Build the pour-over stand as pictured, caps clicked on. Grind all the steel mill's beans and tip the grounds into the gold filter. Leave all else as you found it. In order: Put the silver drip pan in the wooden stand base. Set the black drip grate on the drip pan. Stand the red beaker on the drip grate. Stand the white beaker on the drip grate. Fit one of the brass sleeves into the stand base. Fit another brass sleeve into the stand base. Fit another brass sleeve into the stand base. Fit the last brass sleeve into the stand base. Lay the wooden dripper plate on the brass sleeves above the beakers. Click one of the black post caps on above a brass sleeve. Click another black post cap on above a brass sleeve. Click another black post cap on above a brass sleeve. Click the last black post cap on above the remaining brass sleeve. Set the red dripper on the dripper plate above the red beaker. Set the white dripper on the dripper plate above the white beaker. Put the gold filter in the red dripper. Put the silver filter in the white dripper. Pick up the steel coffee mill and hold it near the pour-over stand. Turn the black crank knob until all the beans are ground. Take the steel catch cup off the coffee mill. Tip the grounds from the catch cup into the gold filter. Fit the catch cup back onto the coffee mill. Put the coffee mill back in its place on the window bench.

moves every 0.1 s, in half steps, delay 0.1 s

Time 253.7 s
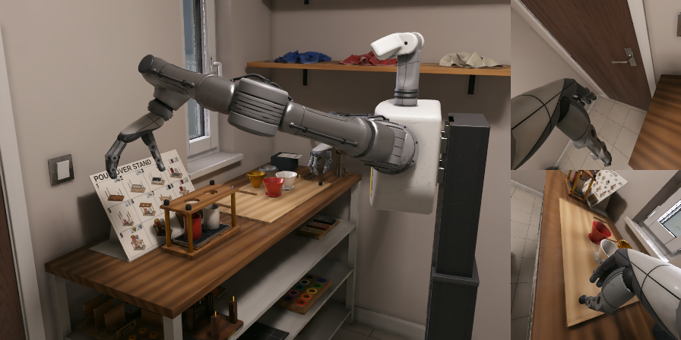C515 R577647793500600500406500466028t515529634i526573636m507573635r489543571e653580739 L425573549500600500591500542104t509510633i525388635m507387635r489387631e501526490

R504500501500498500500
R502502498
hold
R501500496
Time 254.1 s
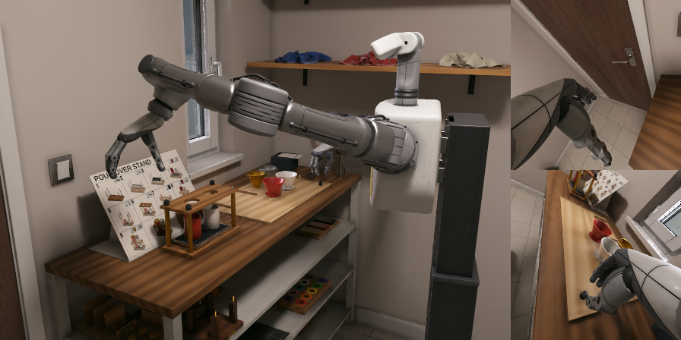C515 R578648795500600500406500465028t515529634i526573636m507573635r489543571e652581739 L425573549500600500591500542104t509510633i525388635m507387635r489387631e501526490

hold
hold
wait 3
R499496494
hold
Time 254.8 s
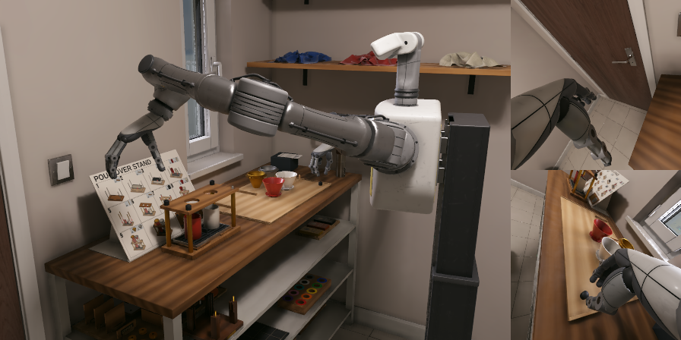C515 R578648794500600500406500465028t515529634i526573636m507573635r489543571e652581739 L425573549500600500591500542104t509510633i525388635m507387635r489387631e501526490

hold
hold
R498514498
R496532497502500500500
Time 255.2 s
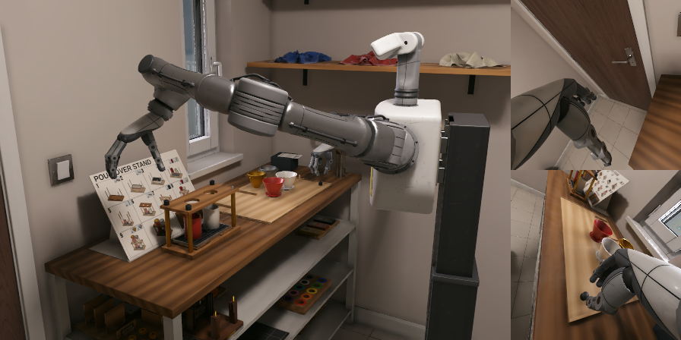C515 R578648794500600500406500465028t515529634i526573636m507573635r489543571e652581739 L425573549500600500591500542104t509510633i525388635m507387635r489387631e501526490

R496542497
R498540500
R500530498
R500518498
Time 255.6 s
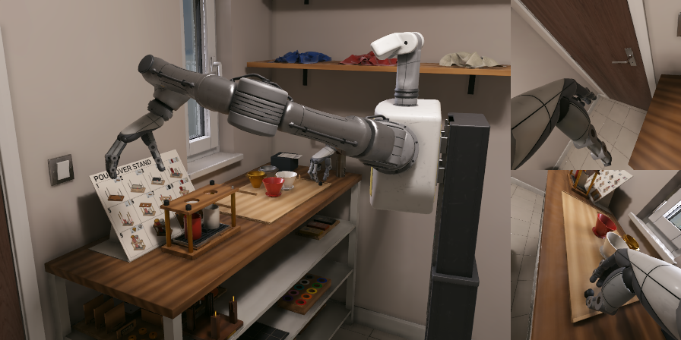C515 R577657794500600500406500465028t515529634i526573636m507573635r489543571e650587738 L425573550500600500591500542104t509510633i525388635m507387635r489387631e501526490

R501506496
hold
hold
Rt500502500i500498500m500498500
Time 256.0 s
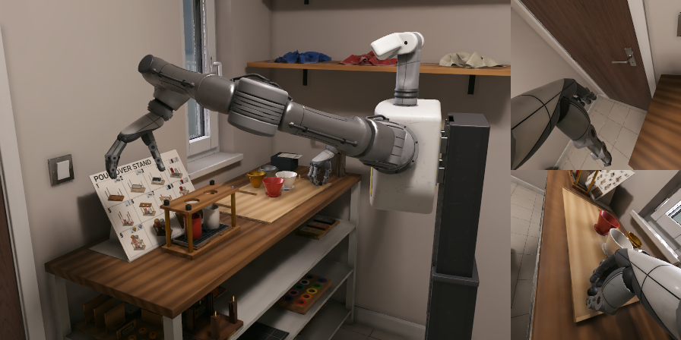C515 R577659794500600500406500465028t515529634i526573636m507573635r489543571e649588738 L425573549500600500591500542104t509510633i525388635m507387635r489387631e501526490

Rt501505500i500495500m500495500
Rt501505500i500495500
Rt501505500i500494500m500495500
Rt501504500i500494500m500495500
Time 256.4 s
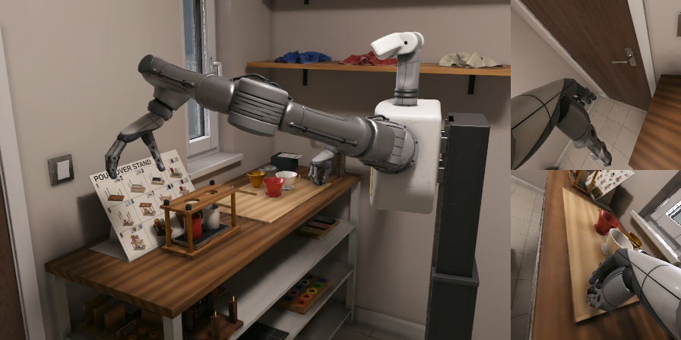C515 R577659794500600500406500465018t516533634i526568636m507568635r489543571e649588738 L425573549500600500591500542104t509510633i525388635m507387635r489387631e501526490

Rt501504500i500494500m500495500
Rt500502500i500494500m500495500
Rt500503499i499498499m500499499
Rt501509497i499497498m500497498r500501499
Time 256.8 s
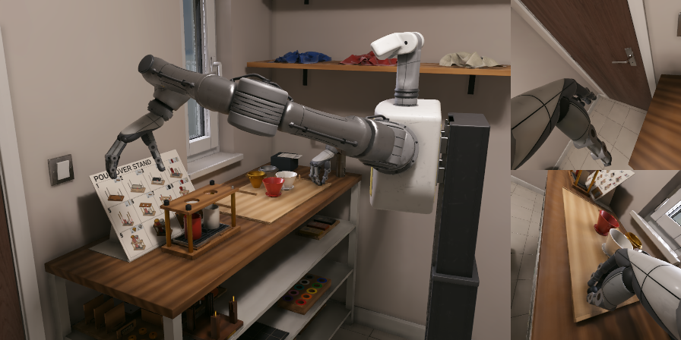C515 R577659794500600500406500465012t516535635i526562636m507563636r489543571e650588738 L425573549500600500591500542104t509510633i525388635m507387635r489387631e501526490

Rt502515495i499495497m500495497r500500497
Rt501515495i499493497m500494497r500500497
Rt501513496r500500497
Rt501513496i498493498r500500497
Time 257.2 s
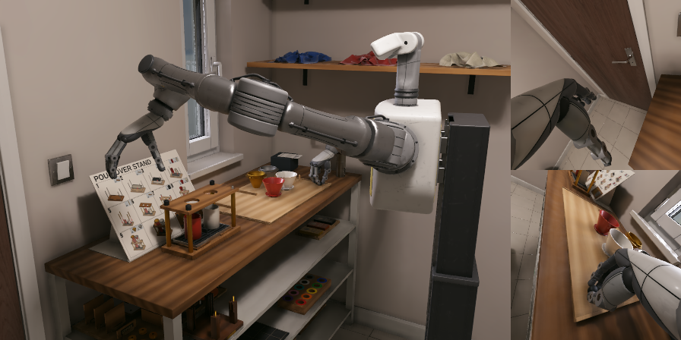C515 R577659794500600500406500465009t516537634i526562635m507564635r489543568e649588738 L425573549500600500591500542104t509510633i525388635m507387635r489387631e501526490

Rt501513496r500500497
Rt501513496r500501497
R502494498t501513496r500501497
R500476498t501513496r500501497
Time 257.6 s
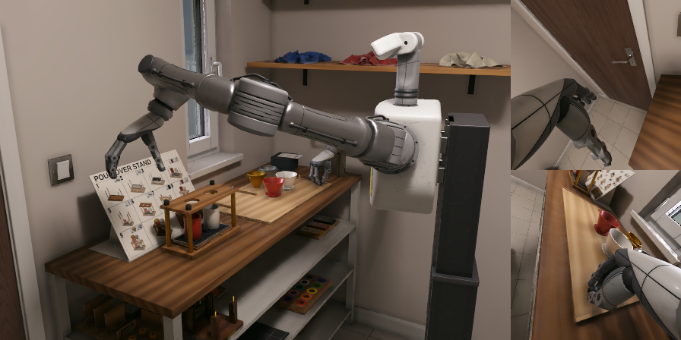C515 R577659794500600500406500465009t516537634i526562635m507564635r489544564e649588738 L425573549500600500591500542104t509510633i525388635m507387635r489387631e501526490

R497456493t501513496r500501497
R486440475500498500500t501513496e515460505
R473436457500494500500t501513496r500501499e518456503
R456436437500492500500t501513496r500501499e513458504
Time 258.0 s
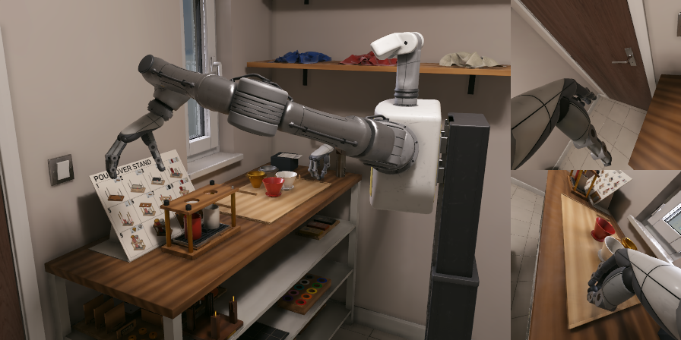C515 R574648790500600501407501464009t516537634i526562635m507564635r489545561e653580739 L425573549500600500591500542104t509510633i525388635m507387635r489387631e501526490

R445442423500490502500t501513496e508466503
R438450414498488502500t501513496e499470504
R436456412498488500500t501513496
R436460412500488500500t500513496
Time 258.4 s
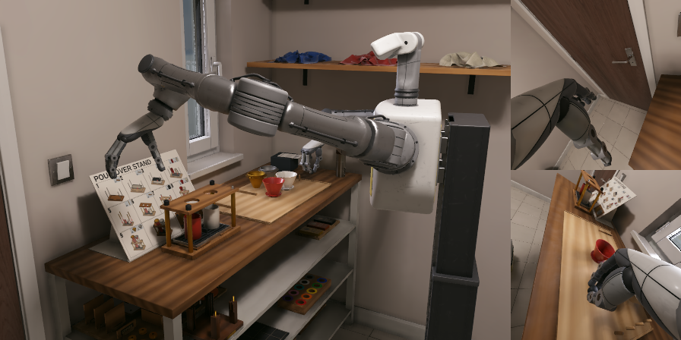C515 R561638773501600501410501456010t516537634i526562635m507564635r489546560e654573739 L425573549500600500591500542104t509510633i525388635m507387635r489387631e501526490

R436460412500488502500t500513496
R435462409498486502500t500513496
R434464411498486502500t500513496
R432464411500486502500t500513496
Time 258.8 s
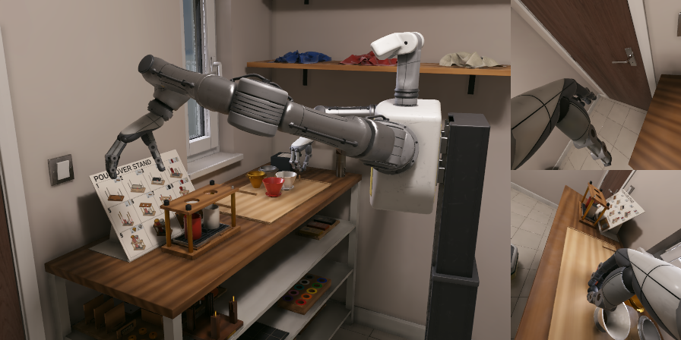C515 R549631757501600501414501449010t516537634i526562635m507564635r489546560e651571741 L425573549500600500591500542104t509510633i525388635m507387635r489387631e501526490

R432466411500486502500t500513496e453510512
R435468409500486502500t500513496e443516512
R435468409498486502500t500513496e437522511
R435468409498484502500t500513496e427530509
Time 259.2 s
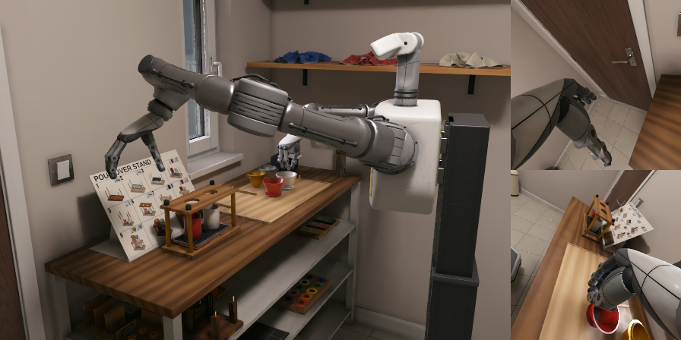C515 R533624736500600501420501439010t516537634i526562635m507564635r489546560e638573743 L425573549500600500591500542104t509510633i525388635m507387635r489387631e501526490

R434468411500484502500t500513496e422534506
R434468411500486502500t500513496
R434468411500486500500t500513496
R434470411500486500500t500513496
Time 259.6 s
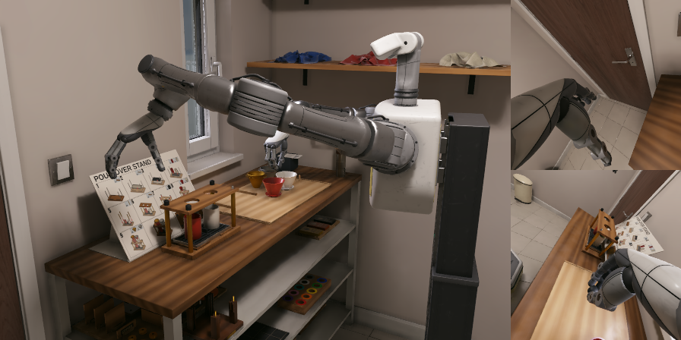C515 R519618718501600501428501431010t516537634i526562635m507564635r489546560e622579744 L425573549500600500591500542104t509510633i525388635m507387635r489387631e501526490

R435470409500486502500t500513496
R435472409498486502500t500513496
R435472409498486502500t500513496
R435472409500486502500t500513496
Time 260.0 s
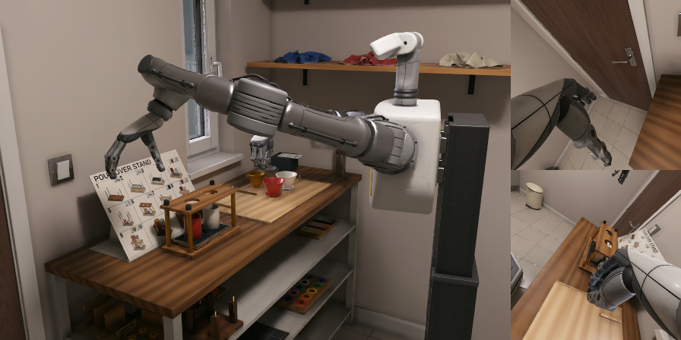C515 R507613701501600501434501425010t516537634i526562635m507564635r489546560e606583743 L425573549500600500591500542104t509510633i525388635m507387635r489387631e501526490

R434474411500488502500t500513496
R434476411500490500500t500513496
R436476412500490502500t500513496
R440480414500490502500t500513496
